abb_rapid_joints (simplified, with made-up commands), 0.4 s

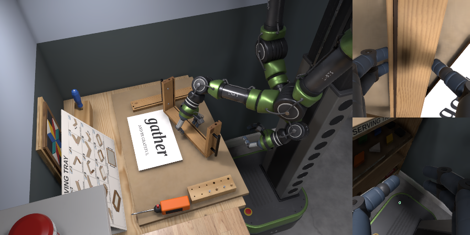R joints -91 4 61 -44 -88 -144, 196 2 871, 29 -79 -54, -74 -54 39, 32, tips 0 -25 145, 12 24 146, -12 24 147. L joints -47 12 71 -39 -69 -103, 450 -87 904, 0 -1 -100, 94 33 0, 53, tips 0 35 144, 12 -36 147, -12 -35 146. Torso joints 827. Base. Camera 705 682 1951, -16 -62 -77, -96 28 -3
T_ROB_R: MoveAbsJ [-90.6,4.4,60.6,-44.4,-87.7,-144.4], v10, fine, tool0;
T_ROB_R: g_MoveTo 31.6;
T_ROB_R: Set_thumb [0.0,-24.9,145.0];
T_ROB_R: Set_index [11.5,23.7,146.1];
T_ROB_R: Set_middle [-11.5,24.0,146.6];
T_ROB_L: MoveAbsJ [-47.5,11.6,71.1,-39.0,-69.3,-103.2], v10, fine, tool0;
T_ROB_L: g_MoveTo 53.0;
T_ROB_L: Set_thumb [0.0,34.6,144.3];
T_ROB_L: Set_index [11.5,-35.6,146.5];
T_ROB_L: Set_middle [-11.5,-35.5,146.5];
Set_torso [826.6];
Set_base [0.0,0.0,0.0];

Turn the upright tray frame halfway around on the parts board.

T_ROB_R: MoveAbsJ [-90.6,4.5,60.5,-44.4,-87.7,-144.4], v10, fine, tool0;
T_ROB_R: g_MoveTo 32.0;
T_ROB_R: Set_thumb [0.0,-25.5,144.9];
T_ROB_R: Set_index [11.5,23.8,146.1];
T_ROB_R: Set_middle [-11.5,24.7,146.5];
T_ROB_L: MoveAbsJ [-48.2,15.8,65.7,-40.6,-81.7,-86.3], v60, fine, tool0;
T_ROB_L: g_MoveTo 38.1;
T_ROB_L: Set_thumb [0.0,-4.5,127.8];
T_ROB_L: Set_index [11.5,-2.4,136.5];
T_ROB_L: Set_middle [-11.5,-2.3,136.5];
Set_base [0.0,-0.1,0.0];
